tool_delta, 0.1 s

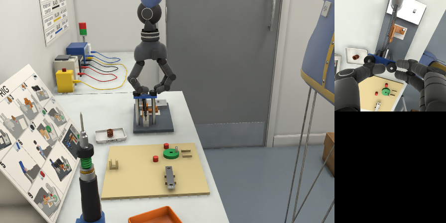R -56 385 1124, 1 100 -1, 94 0 33, 22, tips 0 -23 158, 15 22 161, -15 22 160. Camera 520, 0 38 93, 100 1 0

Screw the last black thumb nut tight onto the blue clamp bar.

R499500500499500453501t500500500i500501500m500500500
